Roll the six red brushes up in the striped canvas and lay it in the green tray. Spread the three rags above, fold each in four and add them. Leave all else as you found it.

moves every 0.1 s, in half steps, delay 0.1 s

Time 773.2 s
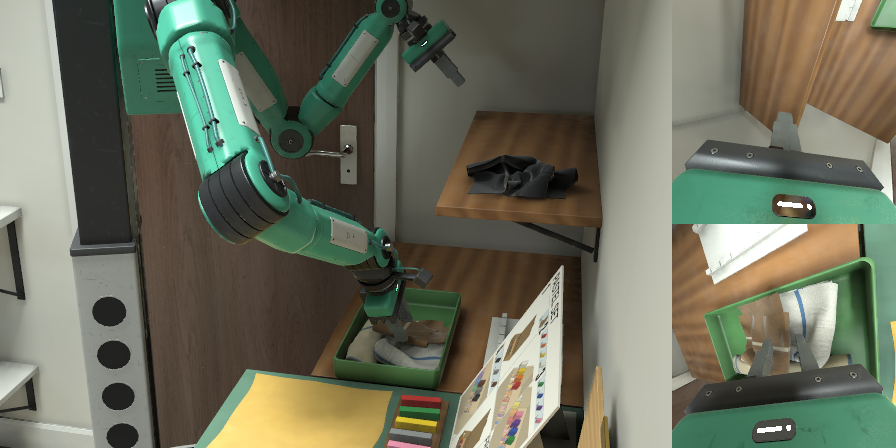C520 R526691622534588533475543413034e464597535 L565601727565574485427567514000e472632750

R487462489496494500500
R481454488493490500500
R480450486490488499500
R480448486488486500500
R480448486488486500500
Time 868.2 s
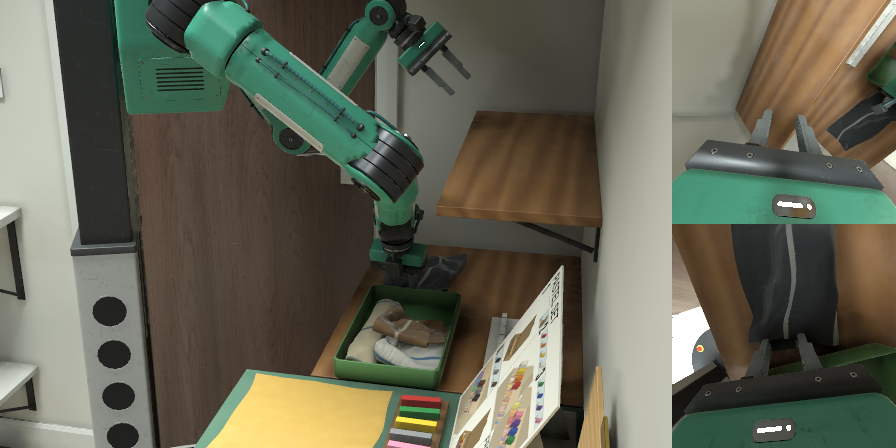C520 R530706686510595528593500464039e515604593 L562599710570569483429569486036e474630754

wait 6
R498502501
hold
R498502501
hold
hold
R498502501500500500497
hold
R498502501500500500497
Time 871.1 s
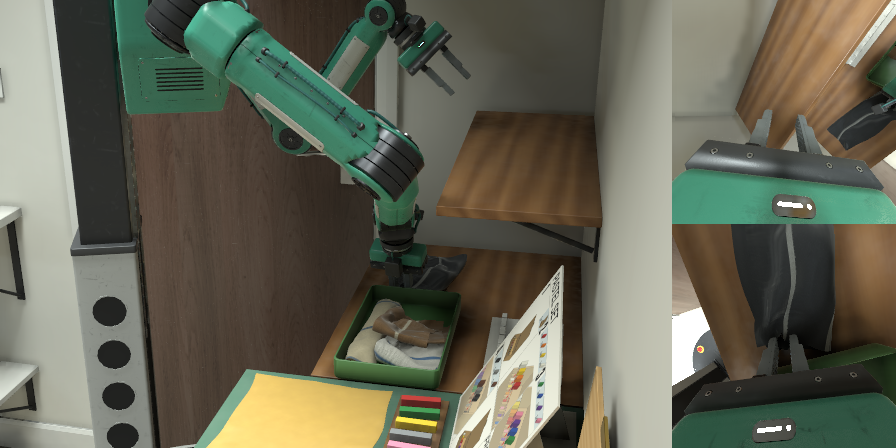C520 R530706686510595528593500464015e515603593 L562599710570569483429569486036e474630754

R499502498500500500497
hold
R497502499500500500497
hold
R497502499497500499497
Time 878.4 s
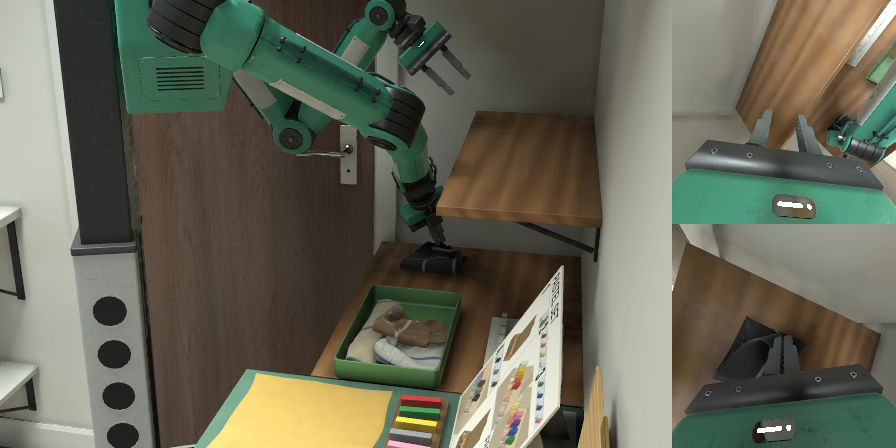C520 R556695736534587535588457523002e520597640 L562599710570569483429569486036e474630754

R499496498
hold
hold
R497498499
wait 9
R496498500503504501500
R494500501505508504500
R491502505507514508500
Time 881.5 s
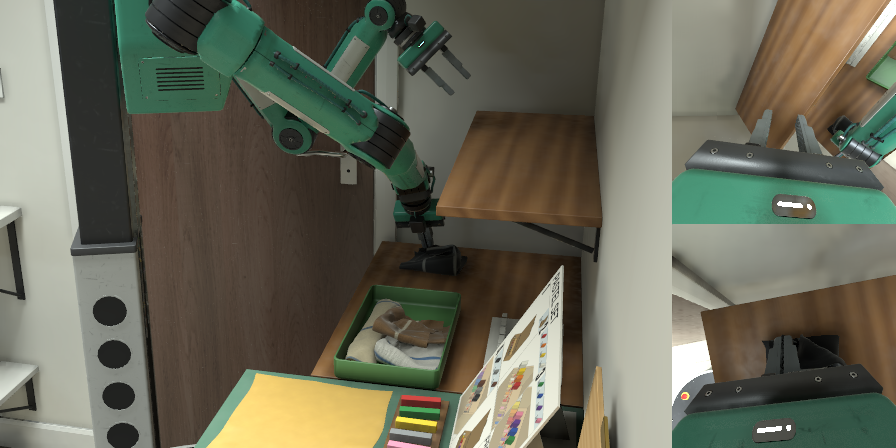C520 R550700742524589539595488470002e513606642 L562599710570569483429569486036e474630754

R499498498
hold
hold
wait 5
R499498498500500500532
hold
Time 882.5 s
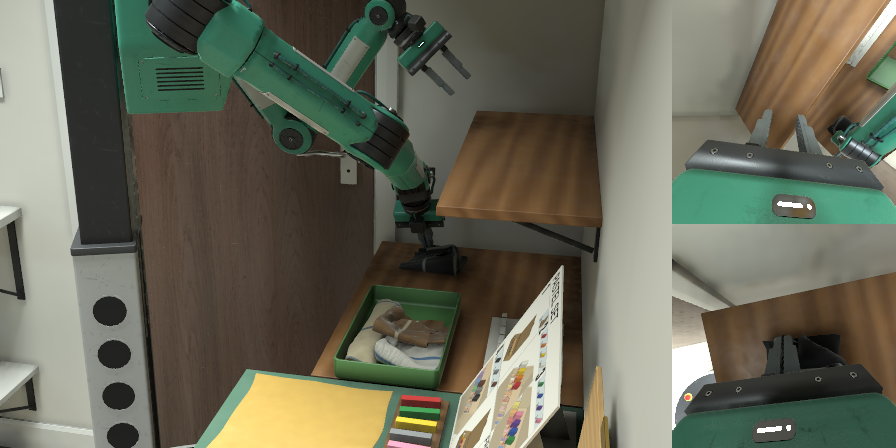C520 R550700742524589539595488470012e513606642 L562599710570569483429569486036e474630754

hold
hold
hold
hold
hold
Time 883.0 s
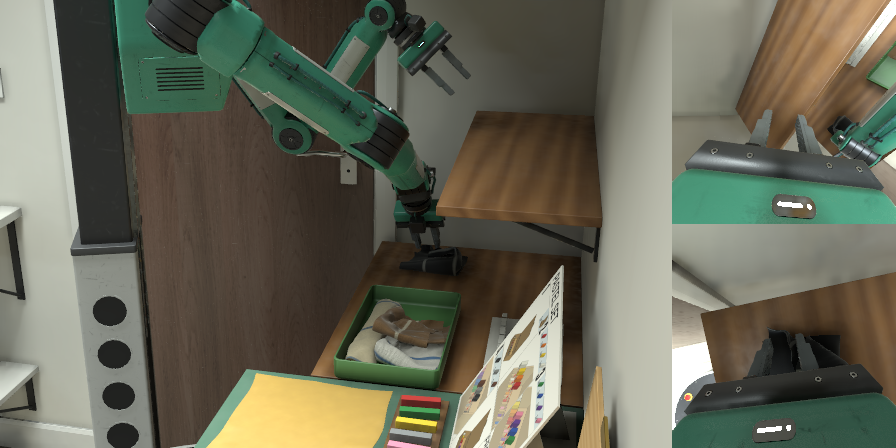C520 R550700742524589539595488470034e513606642 L562599710570569483429569486036e474630754

hold
R497490499
R498482501
R503472501
R503464498
R502462492498496497500
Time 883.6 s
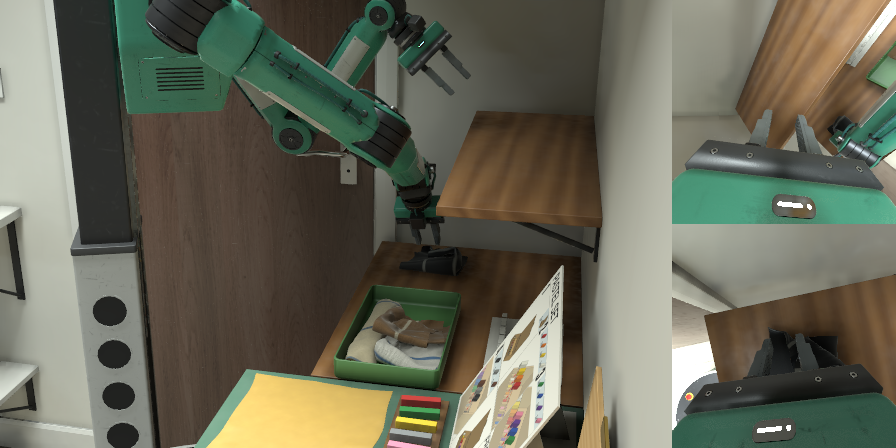C520 R551696742524589539595488470034e515604640 L562599710570569483429569486036e474630754

R504464484495492491500
R504466479496490489500
R503468477497490490500
R505468476495490491500
R503470477495492491500e520474482
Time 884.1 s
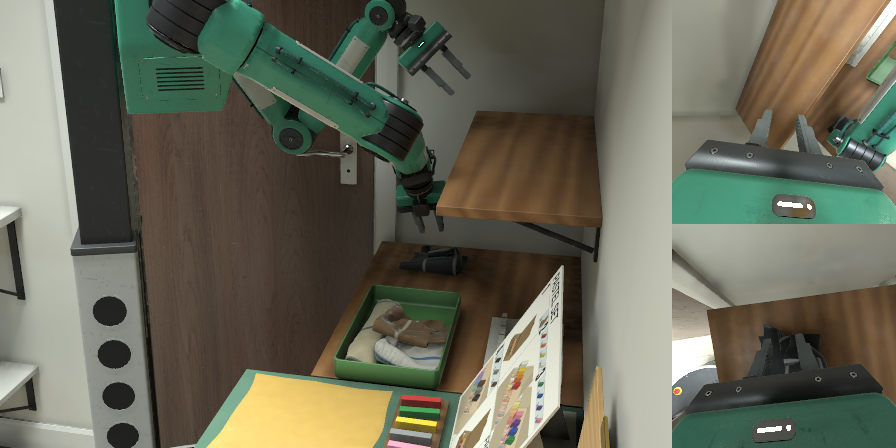C520 R552687738528588538595480478034e520599633 L562599710570569483429569486036e474630754

R502474483495492491500e515478487
R502480487497494495500e510486490
R500490491
hold
R497498499
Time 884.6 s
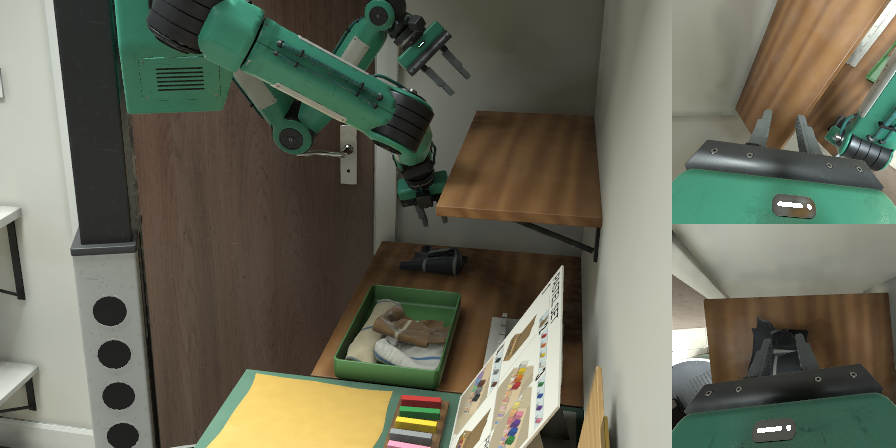C520 R553683734530588537595475483034e523596630 L562599710570569483429569486036e474630754

R497498499499500498500
hold
R497498499
hold
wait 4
R497500499499494498497
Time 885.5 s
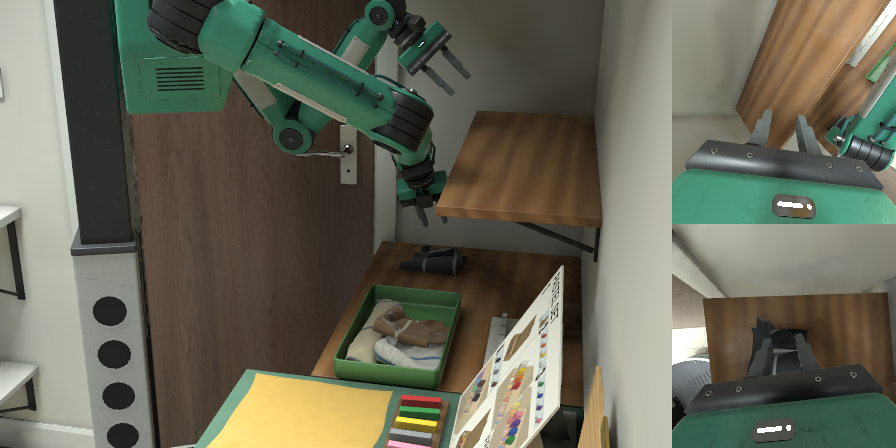C520 R553683734531588536595474483034e523596630 L562599710570569483429569486036e474630754

R498500497495486496500
R497502495490478494500
R497504495486472492500
R497504495485470490500
R497504495485470490500
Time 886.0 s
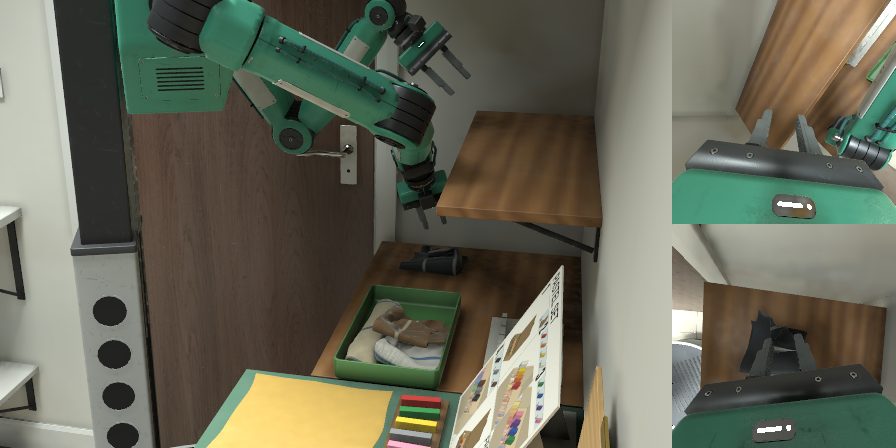C520 R553684734529589534595468505031e524592632 L562599710570569483429569486036e474630754

R496504493485470490500
R496504493485470490500
R497504495485470490500e506480519
R497506495486470492500
R499506494484470493500
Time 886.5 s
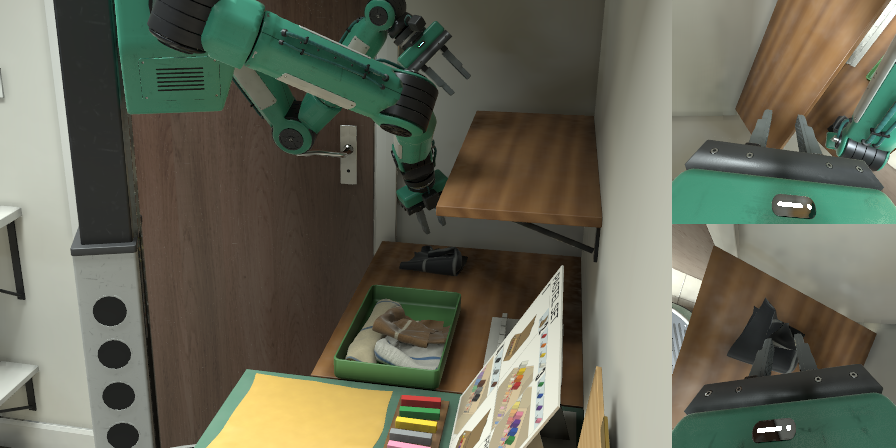C520 R553686732528591530586462535031e526588636 L562599710570569483429569486036e474630754

R496504493483470491500
R495504496485470490500
R497506495486470492500
R499506494486470492500
R497506495486468492500
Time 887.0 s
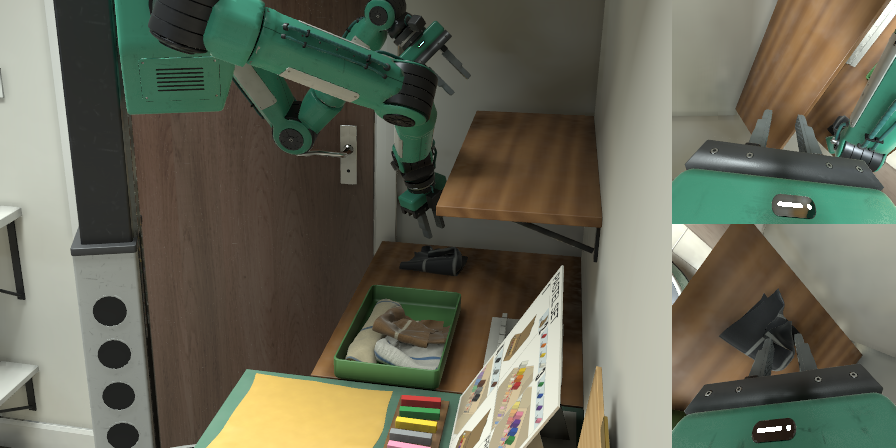C520 R552688731527593525569463562031e526585640 L562599710570569483429569486036e474630754

R495508496487468494500e499490522
R496510493485468495500
R497510495485470495500
R497510495485470495500
R497510495485468495500e493510511
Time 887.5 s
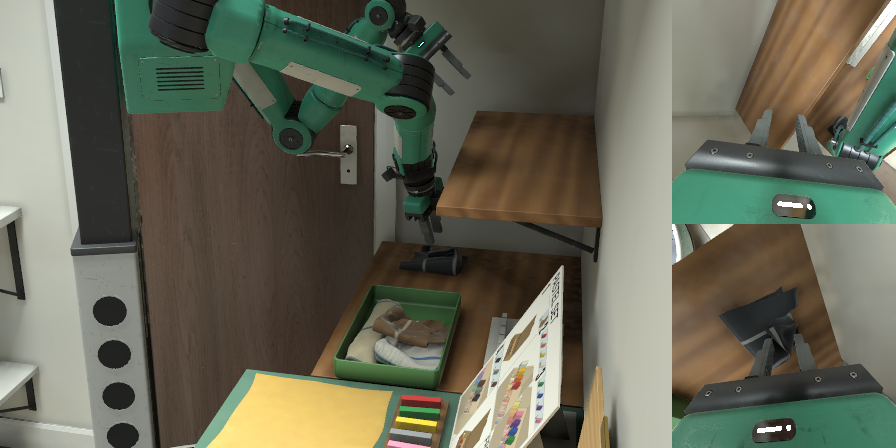C520 R552691730525595520546470584031e526583645 L562599710570569483429569486036e474630754

R497510495485468495500e491518508
R497510495485470495500e490516510
R497510495487470494500
R498508497490474494500
R496506498492482498500e492512507
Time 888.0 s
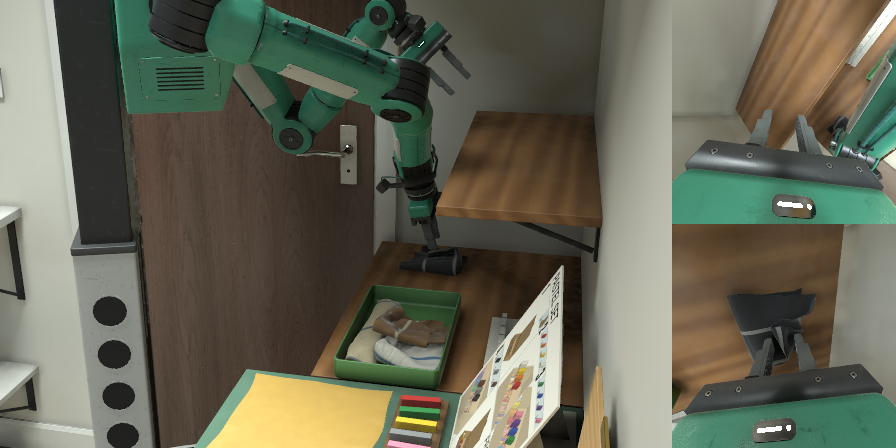C520 R552694729525595516519479596031e524585647 L562599710570569483429569486036e474630754

R498500497496492500500
R498498497
hold
hold
hold
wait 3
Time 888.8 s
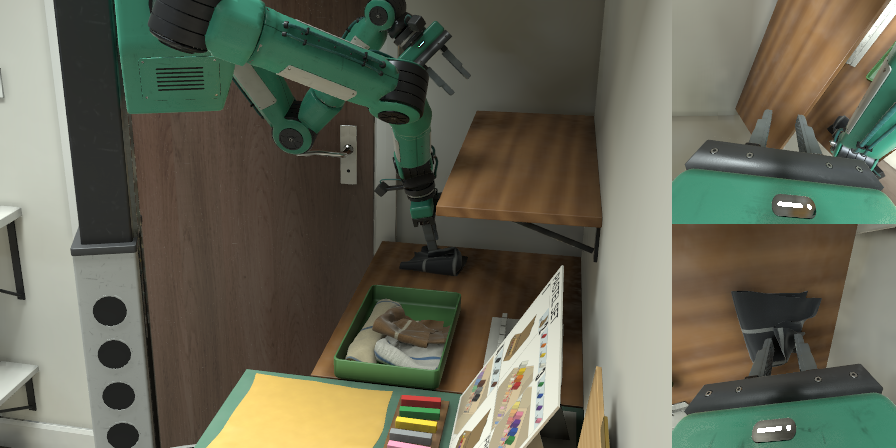C520 R552694729525596515516481597031e523586647 L562599710570569483429569486036e474630754

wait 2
R499502498
R498506497
R496512498
R496514498
R497516499
R497514499
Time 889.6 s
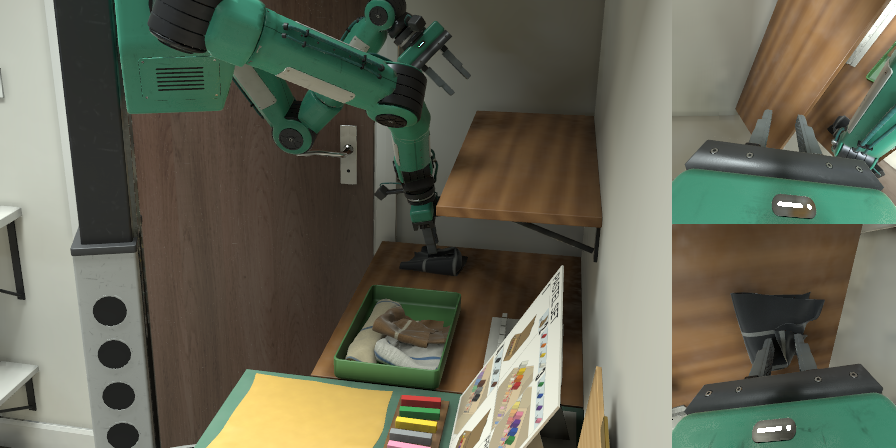C520 R552697729524596515516481597031e522589648 L562599710570569483429569486036e474630754

R496516500
R496516498e487526501
R496512498e486528496
R498506497e488522495
R499504498e491514500
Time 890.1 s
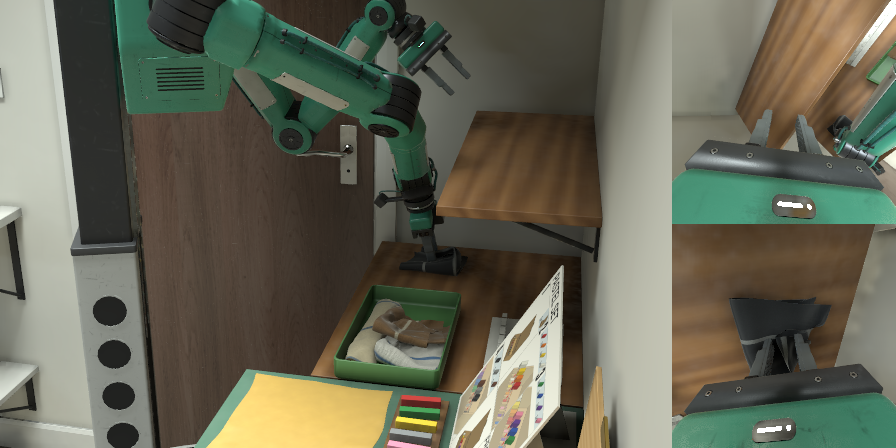C520 R551701729524596515516481597031e519594648 L562599710570569483429569486036e474630754

R499500498
hold
hold
hold
R499498498499500498497
hold
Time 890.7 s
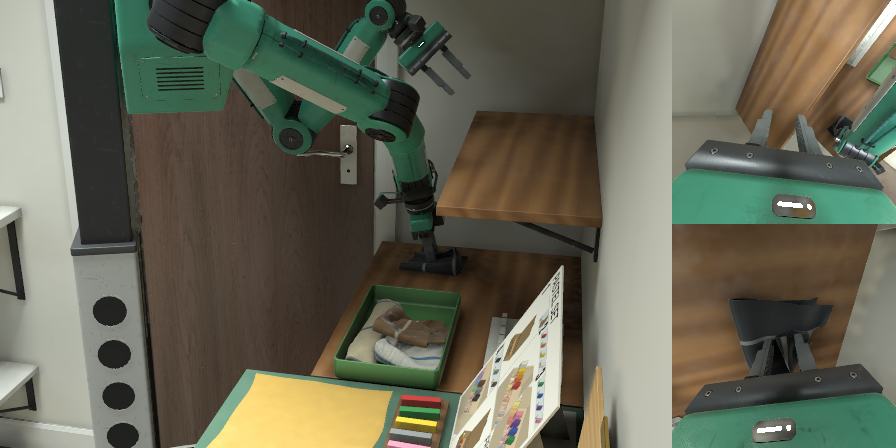C520 R552702729525596515516481597031e519595648 L562599710570569483429569486036e474630754

R497498499502500499497
hold
R496498498500500500497
hold
R499496498500500500497
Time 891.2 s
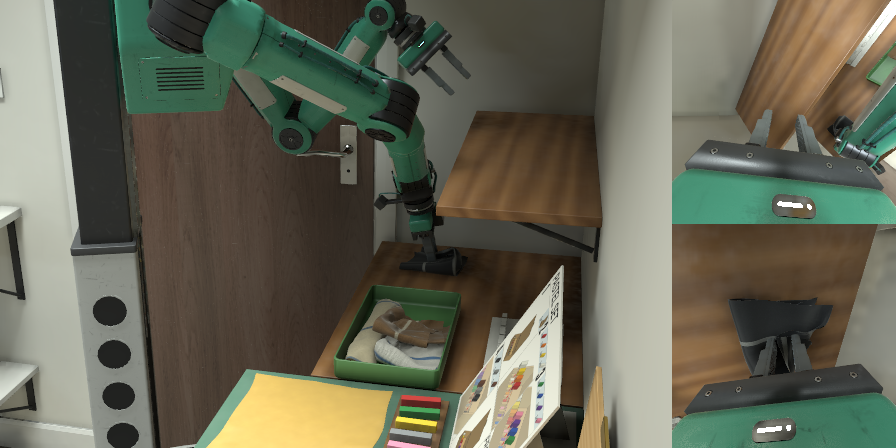C520 R552702729525596515516481597023e519595648 L562599710570569483429569486036e474630754

hold
R499498498500500500497
hold
R497498499500500500497
hold
